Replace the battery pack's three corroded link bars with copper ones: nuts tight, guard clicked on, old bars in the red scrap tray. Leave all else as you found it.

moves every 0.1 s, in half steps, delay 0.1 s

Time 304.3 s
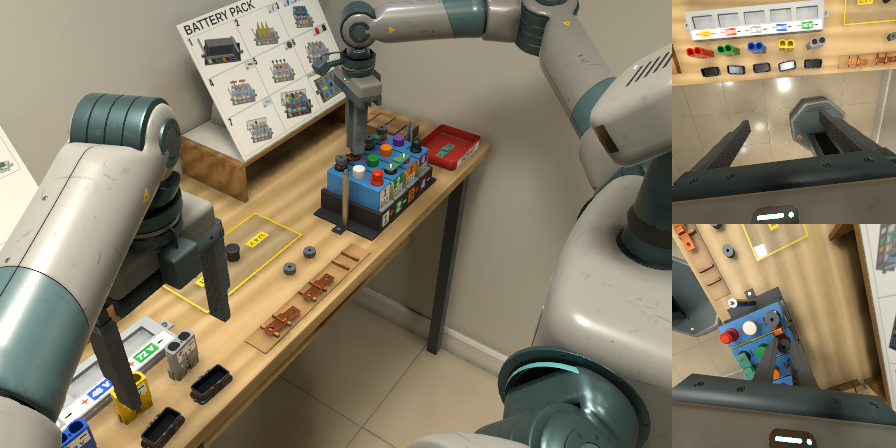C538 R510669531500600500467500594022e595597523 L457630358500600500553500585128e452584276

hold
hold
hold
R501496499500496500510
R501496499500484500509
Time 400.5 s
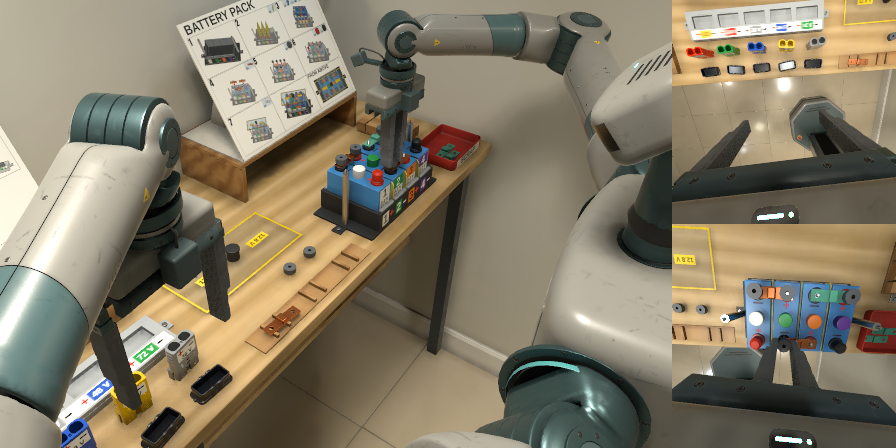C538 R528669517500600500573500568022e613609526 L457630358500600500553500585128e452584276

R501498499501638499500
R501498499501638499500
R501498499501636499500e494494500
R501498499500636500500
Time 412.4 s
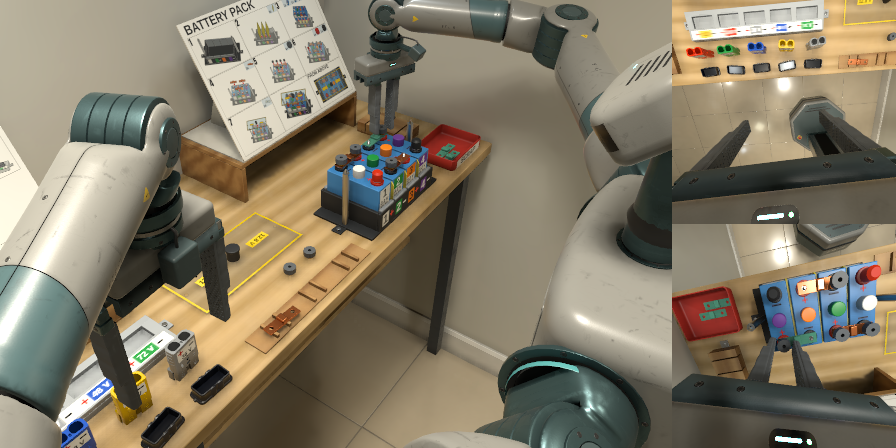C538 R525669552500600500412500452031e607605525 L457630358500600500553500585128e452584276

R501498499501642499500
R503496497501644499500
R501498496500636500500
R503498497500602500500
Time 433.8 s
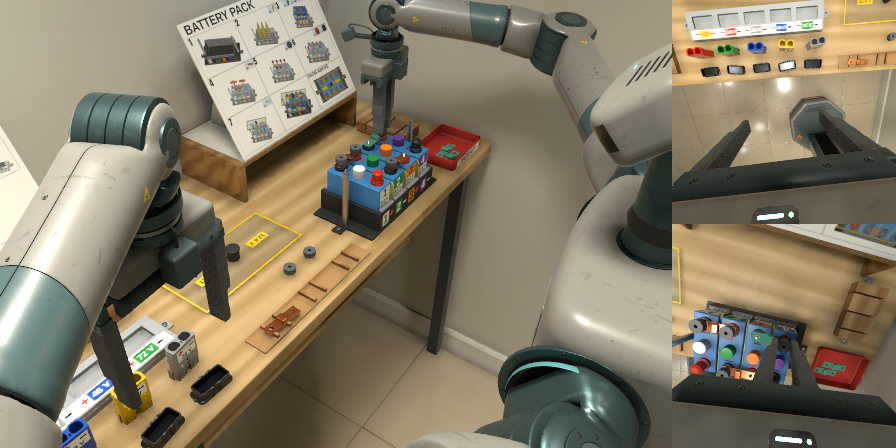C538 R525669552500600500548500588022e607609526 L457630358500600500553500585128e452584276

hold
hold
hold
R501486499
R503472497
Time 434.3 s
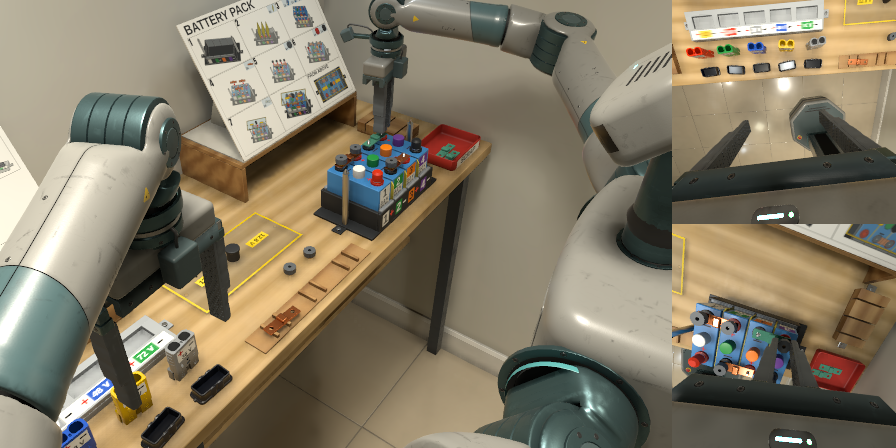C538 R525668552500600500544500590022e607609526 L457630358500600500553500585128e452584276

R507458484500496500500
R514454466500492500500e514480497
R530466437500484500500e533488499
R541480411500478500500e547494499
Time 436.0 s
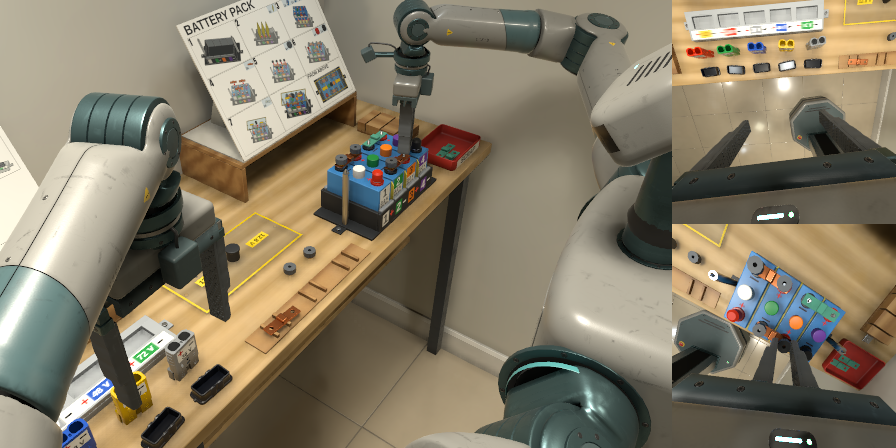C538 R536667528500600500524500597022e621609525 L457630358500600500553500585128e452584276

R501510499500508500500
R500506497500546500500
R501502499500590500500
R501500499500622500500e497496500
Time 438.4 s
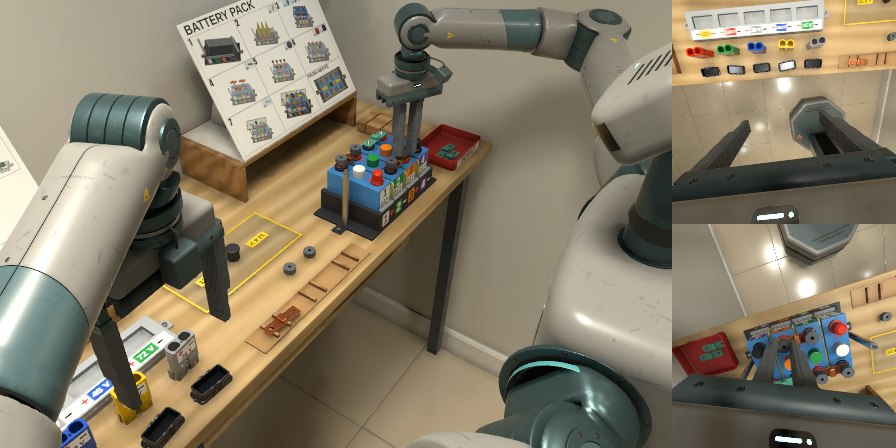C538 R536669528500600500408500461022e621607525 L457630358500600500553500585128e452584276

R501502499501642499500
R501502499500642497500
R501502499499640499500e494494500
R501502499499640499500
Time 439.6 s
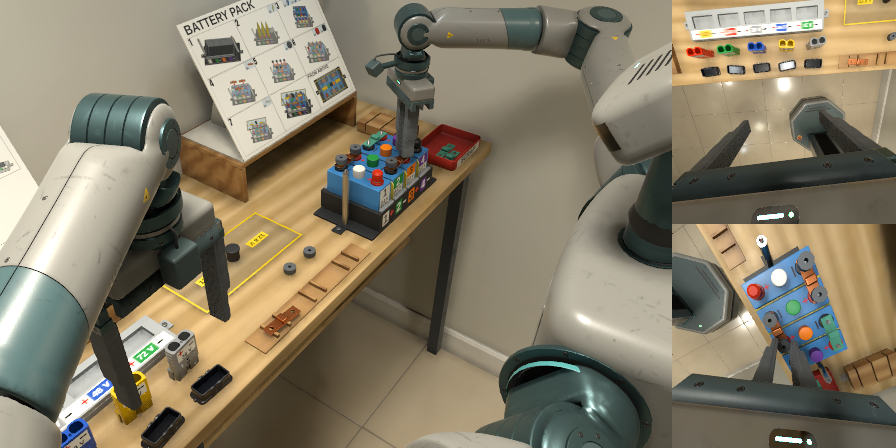C538 R536669528500600500469500595022e621606525 L457630358500600500553500585128e452584276

R501496499500484500509
R500494497500446500500e494496500
R501494496500404500500
R501496496500374500500
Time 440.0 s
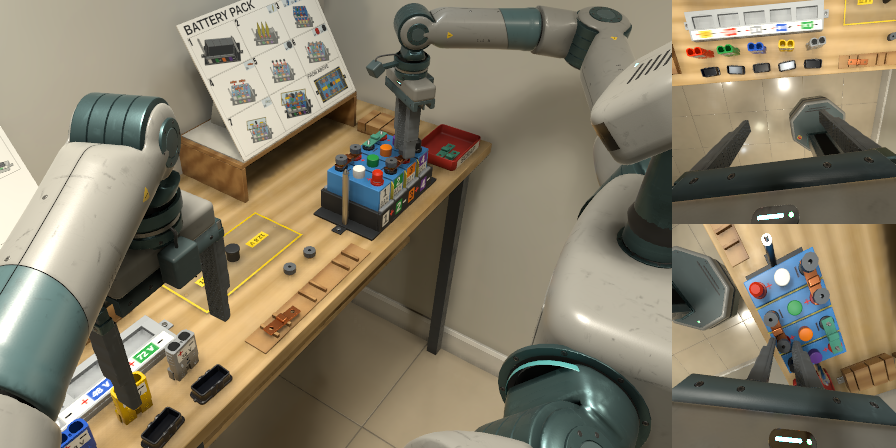C538 R536669528500600500460500592031e621606525 L457630358500600500553500585128e452584276

R501498499500362500500e494498500
R501498499500358500500
R501498499500358500500
R501498499500356500500
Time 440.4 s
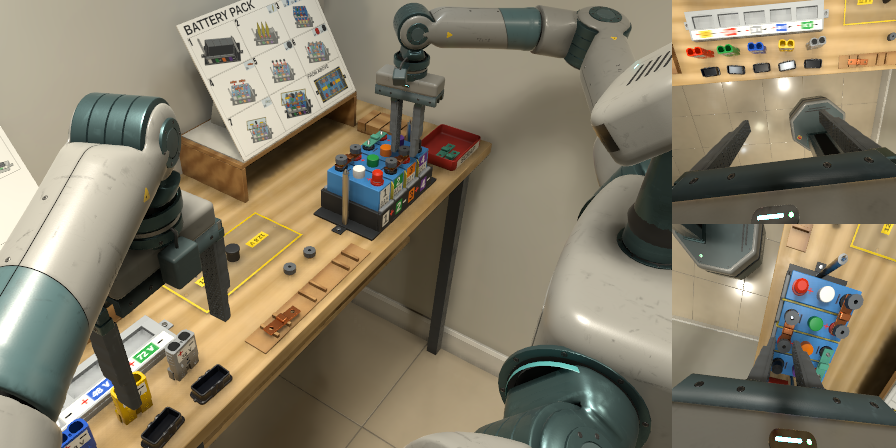C538 R536669528500600500408500539031e621606525 L457630358500600500553500585128e452584276

R501498499499358501500
R501498499499358501500e496504501
R501498499499358501500
R501498499500356500500
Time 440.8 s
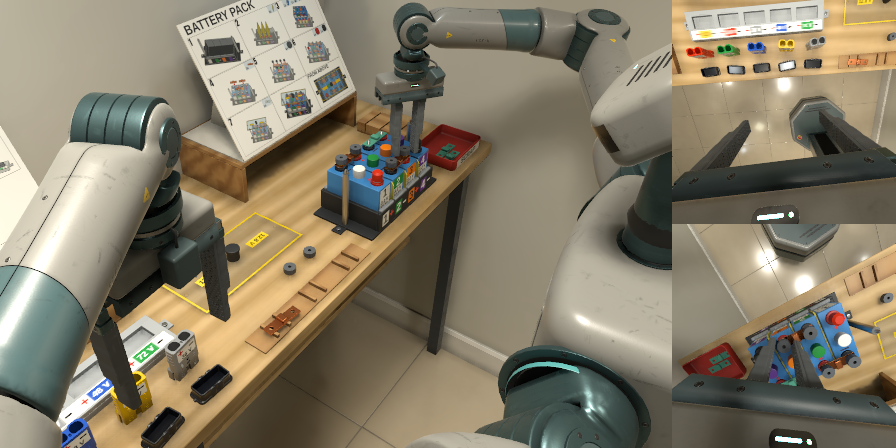C538 R536669528500600500409500459031e621607525 L457630358500600500553500585128e452584276

R501498499500356500500e496504501
R501498499500358500500
R500496497499358501500
R501498499499358501500e497500500
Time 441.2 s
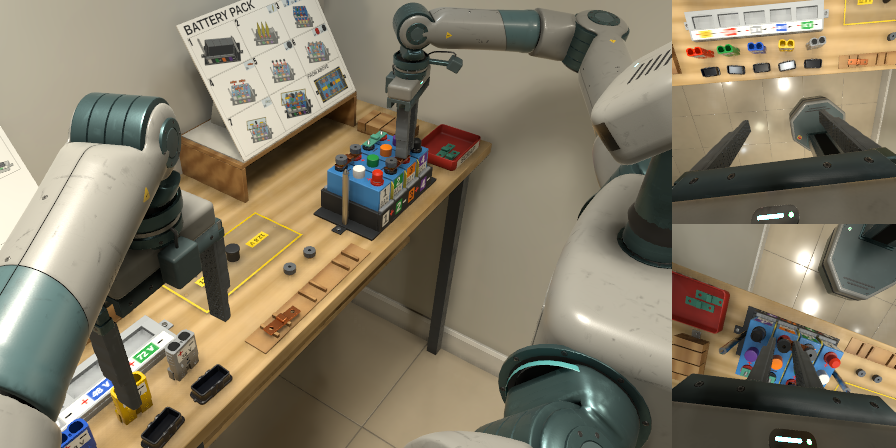C538 R536669528501600500469500405031e621608525 L457630358500600500553500585128e452584276

R501498499499358501500
R501498499500358503500
R501498499500358500500
R501498499500356500500e496504501
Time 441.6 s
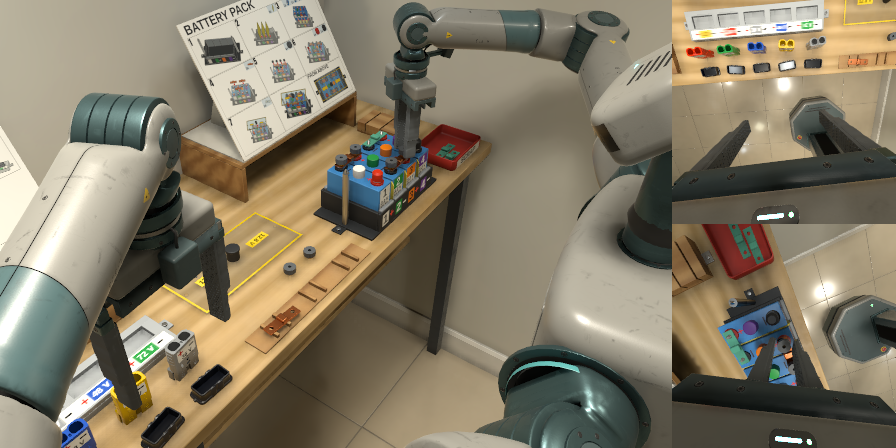C538 R536669528500600500548500412031e621608525 L457630358500600500553500585128e452584276

R501498499500356500500
R500498497499358501500
R503498497500358500500e497500500
R503498497500358500500
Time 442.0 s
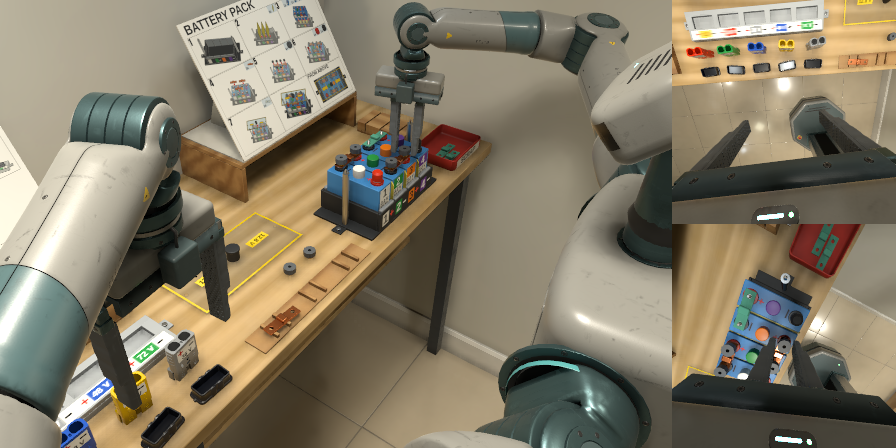C538 R536669528500600500597500477031e621609525 L457630358500600500553500585128e452584276

R501498499500364500500
R501498499500398500500
R501498499500440500469
R501498499500478500500
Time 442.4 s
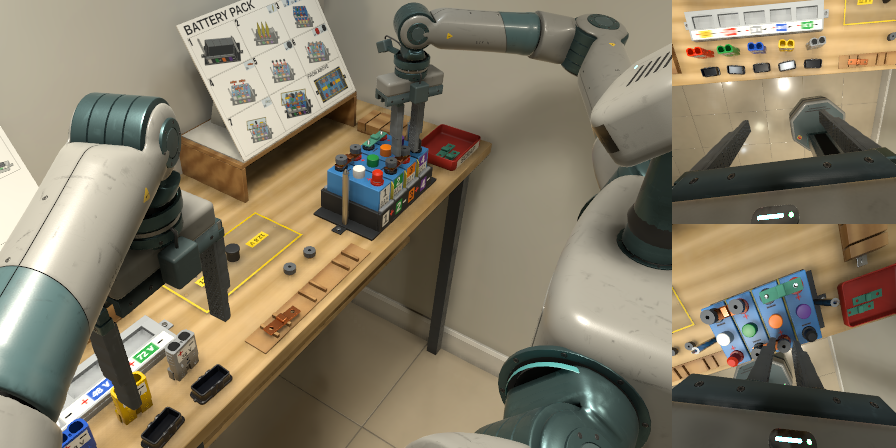C538 R536669528500600500586500551031e621610525 L457630358500600500553500585128e452584276

R501498499500506500500
R501498499500552500500e497494500
R501498499500596500500
R501498499500628500500
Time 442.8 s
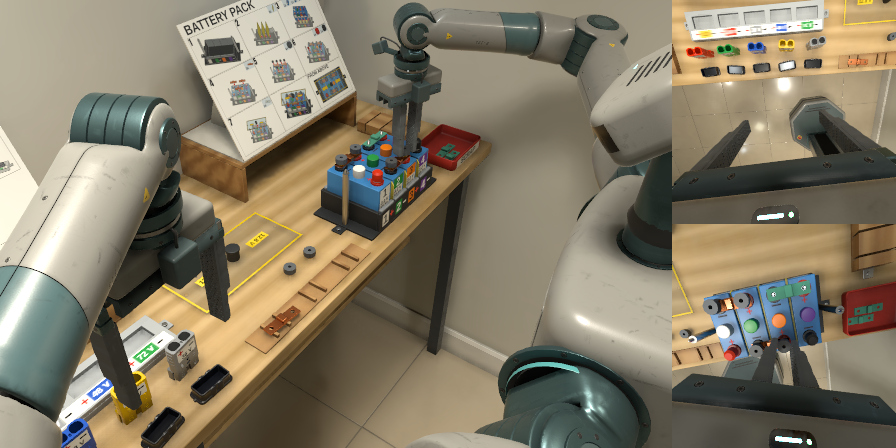C538 R536669528500600500585500552024e621610525 L457630358500600500553500585128e452584276

R501498499500640500500
R501498499500642500500e494496500
R501498499501644499500
R501498499501644499500
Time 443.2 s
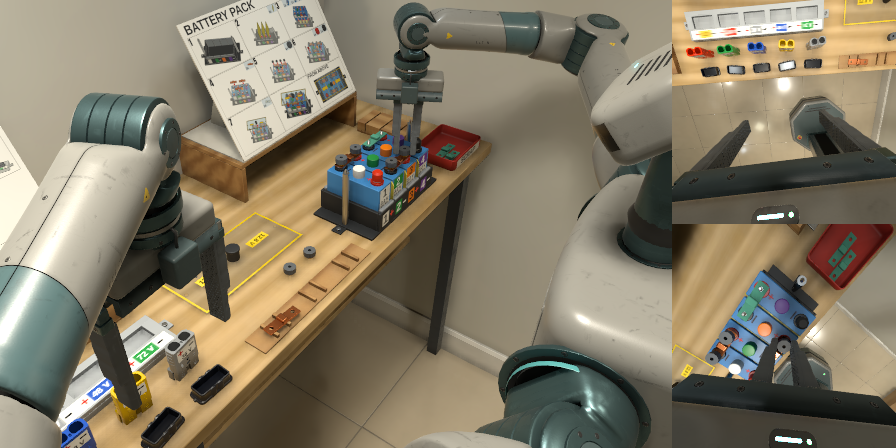C538 R536669528500600500598500479024e621609525 L457630358500600500553500585128e452584276

R501498499501644499500e494494500
R501498499501644499500
R501498499501644499500
R501498499501644499500e494494500
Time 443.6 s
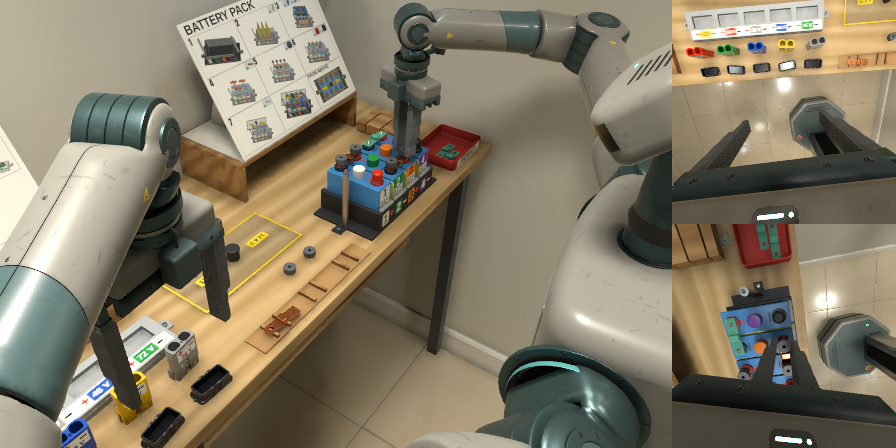C538 R536669528500600500550500414024e621609525 L457630358500600500553500585128e452584276

R501498499500644500500
R501498499500644500500
R501498499500644500500e494494500
R501498499501644499500
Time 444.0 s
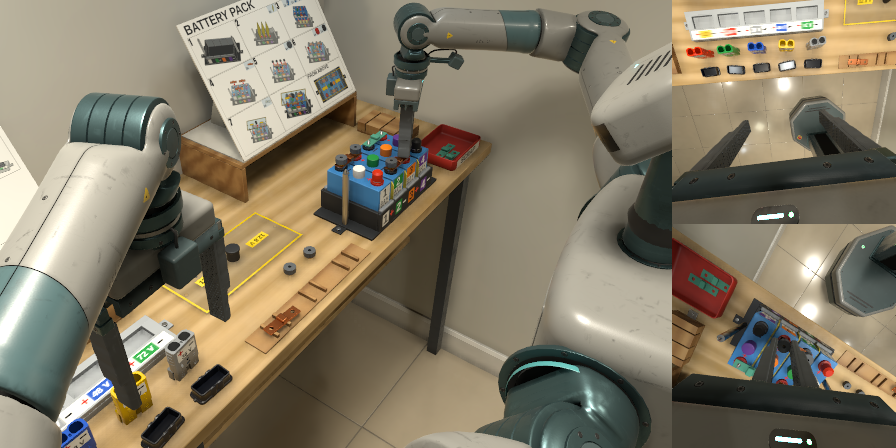C538 R536669528500600500470500405024e621608525 L457630358500600500553500585128e452584276

R501498499501644499500
R501498499501644499500e494494500
R501498499500644500500
R501498499501644499500
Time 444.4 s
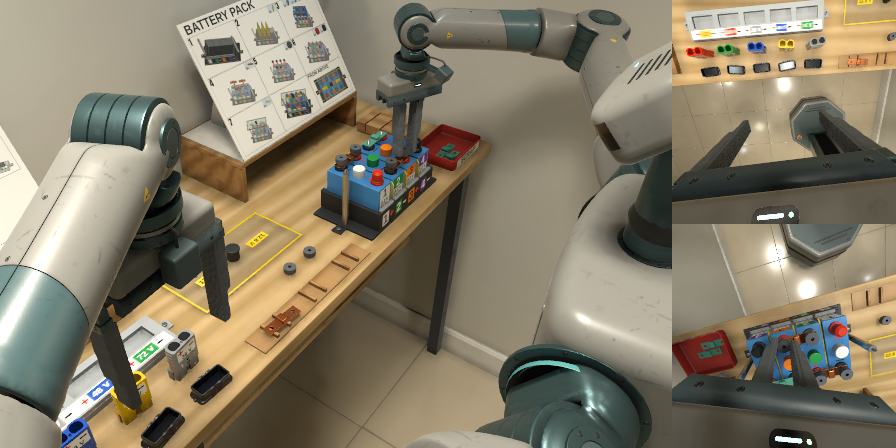C538 R536669528500600500409500458024e621607525 L457630358500600500553500585128e452584276

R501498499501644499500e496488499
R501498499500644497500
R501498499499644499500
R501498499499644499500
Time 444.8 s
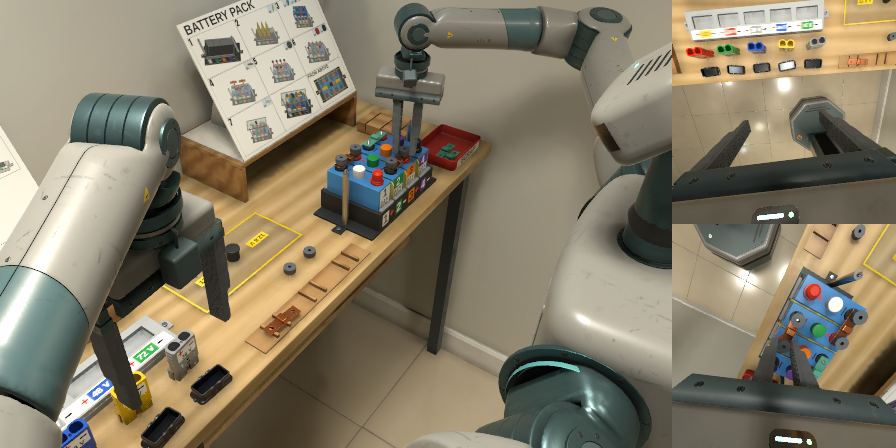C538 R536669528500600500408500539024e622606524 L457630358500600500553500585128e452584276

R501498499499638499500
R501498499500598497500
R501498499499554499500
hold
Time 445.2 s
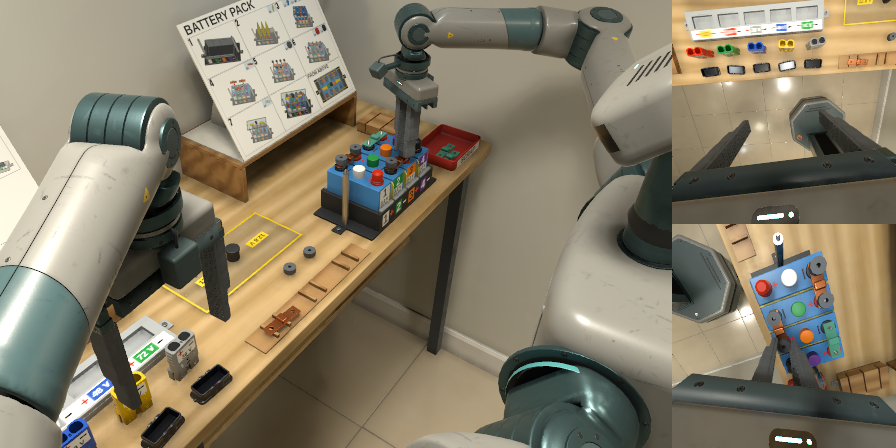C538 R536669528499600500461500592024e622606524 L457630358500600500553500585128e452584276

hold
hold
hold
R501498499500496500510
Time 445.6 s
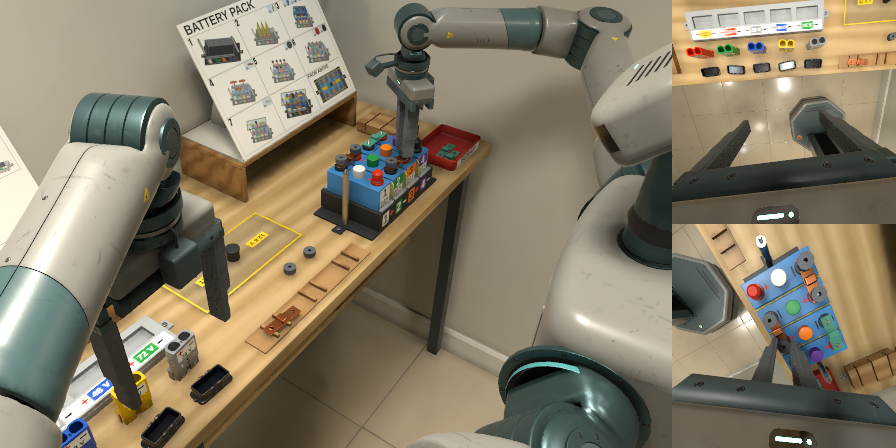C538 R536669528500600500469500595024e621606525 L457630358500600500553500585128e452584276

R501496499500484500507
R500496497500446500500e494494500
R501496496499404499500
R500498497500374500500
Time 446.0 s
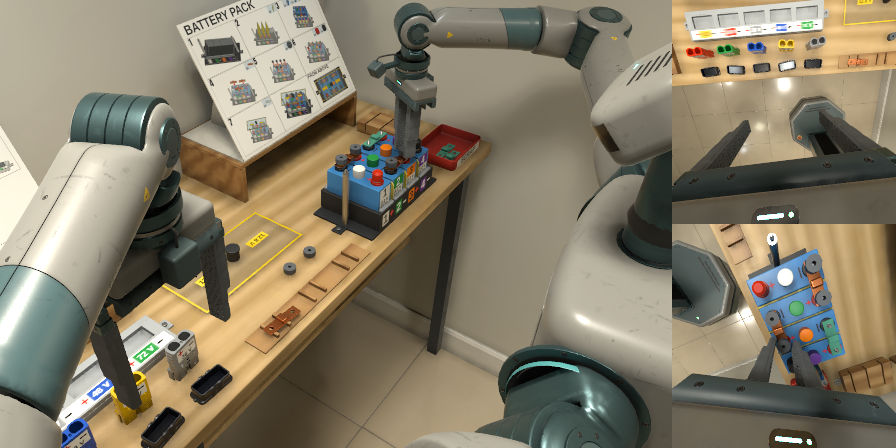C538 R536669528500600500454500589031e621606525 L457630358500600500553500585128e452584276

R501498499500362500500
R501498499500358500500e496504501
R503498497500358500500
R501498499500358500500
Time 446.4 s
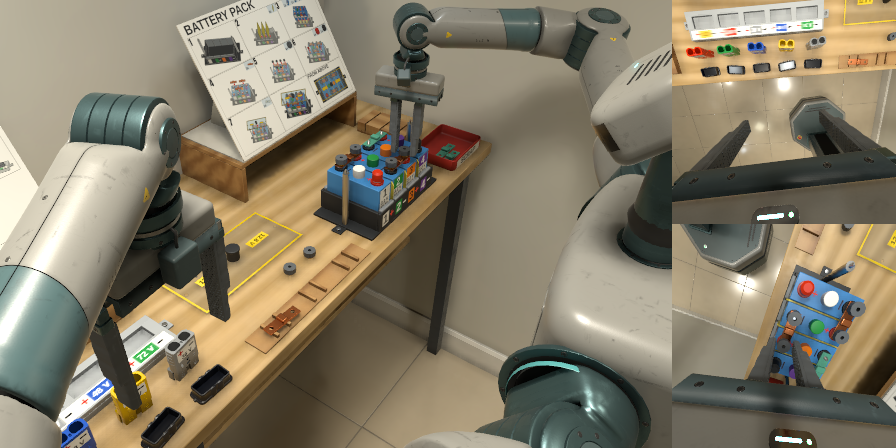C538 R536669528500600500405500530031e621607525 L457630358500600500553500585128e452584276

R501498499499358501500e497500500
R501498499499356501500
R501498499499356501500
R501496499500356500500
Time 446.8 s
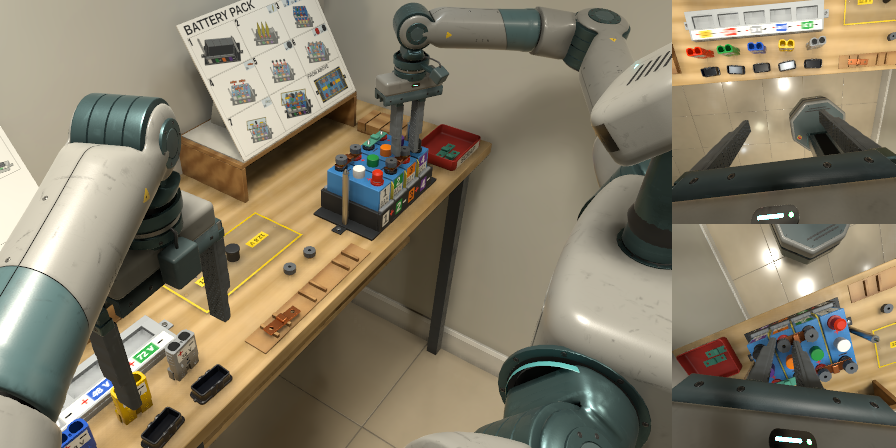C538 R536669528500600500413500450031e621607525 L457630358500600500553500585128e452584276

R501498499500358500500e496504501
R501498499500358500500
R500498497499358501500
R501498499499358501500e497500500
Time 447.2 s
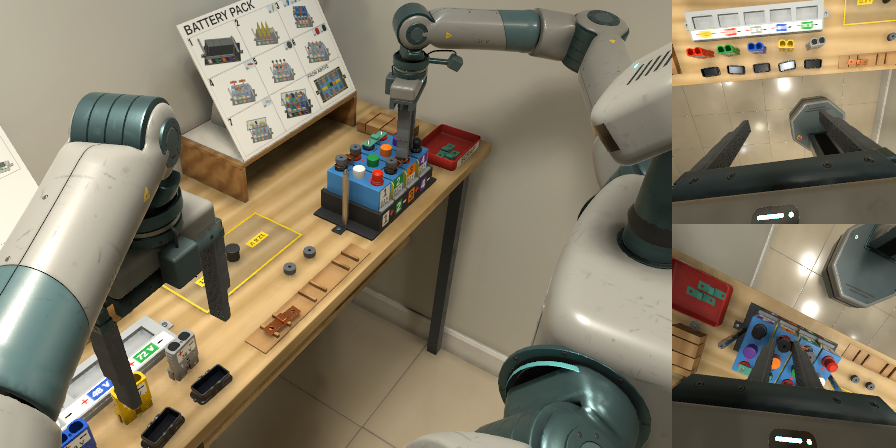C538 R536669528501600500478500402031e621608525 L457630358500600500553500585128e452584276

R501498499499358501500
R501498499499358501500
R500496497499356501500
R501498499500356500500e496504501
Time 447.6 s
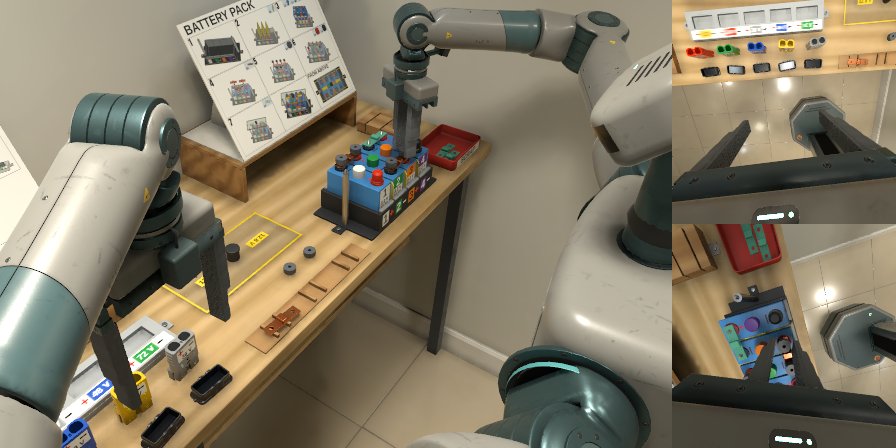C538 R536669528500600500557500418031e621608525 L457630358500600500553500585128e452584276

R501498499500356500500
R501498499500358500500
R501498499499358501500e497498500
R503498497499358501500
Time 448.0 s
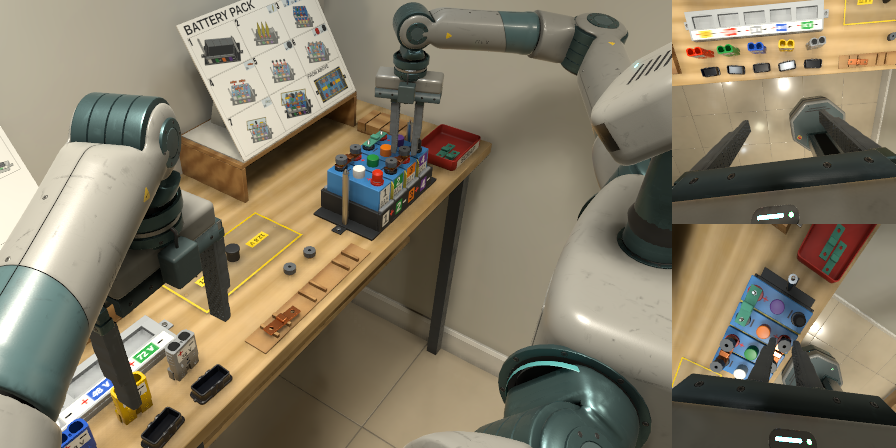C538 R536669528500600500599500487031e621609525 L457630358500600500553500585128e452584276

R503498497499364501500
R501498499500398500500
R501498499500440500469
R501498499500478500500
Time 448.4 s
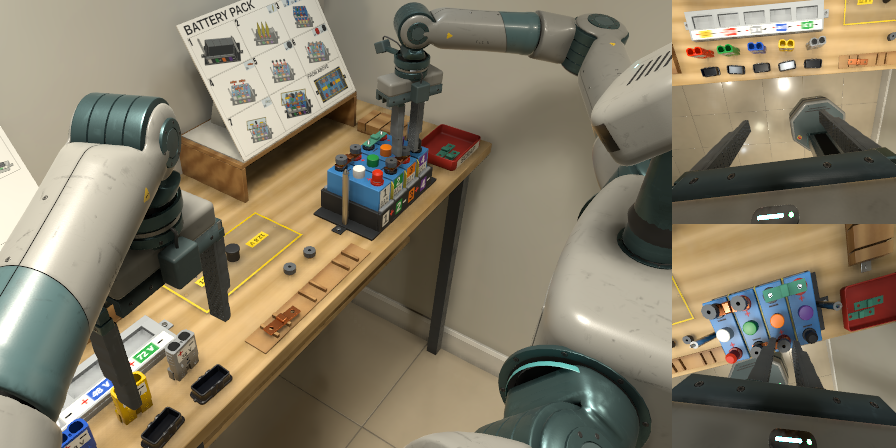C538 R536669528500600500584500554031e621609525 L457630358500600500553500585128e452584276

R501498499500508500500
R501498499501552501500
R501498499500596500500
R501498499501626499500e497494500
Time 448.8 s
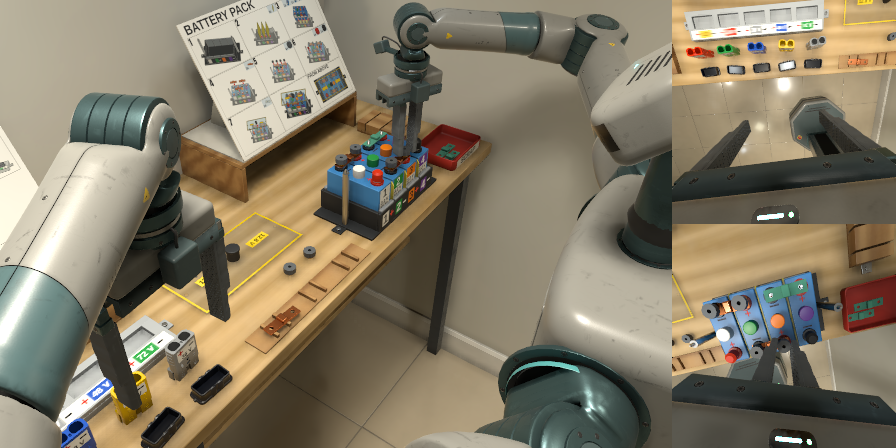C538 R536669528500600500589500546024e621610525 L457630358500600500553500585128e452584276

R501498499501640499500
R501498499501642499500
R501498499501644499500e494494500
R501498499501644499500
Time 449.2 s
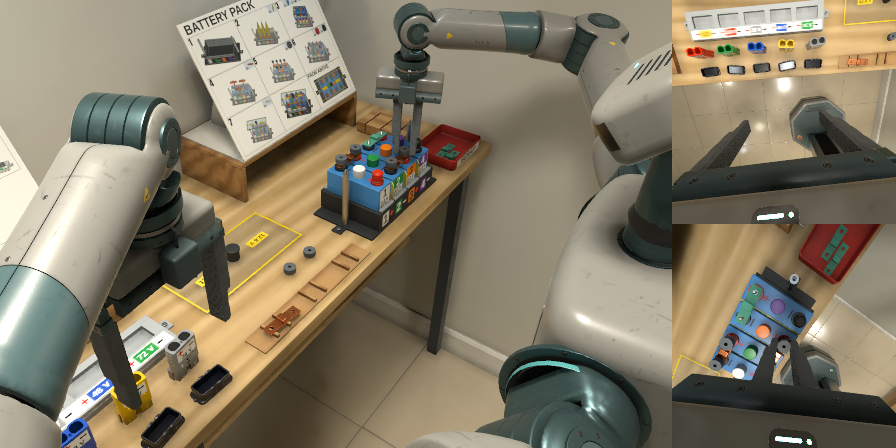C538 R536669528500600500595500469024e621609525 L457630358500600500553500585128e452584276

R501498499501644499500
R501498499500644500500e496490499
R501498499500644500500
R500498497500644500500
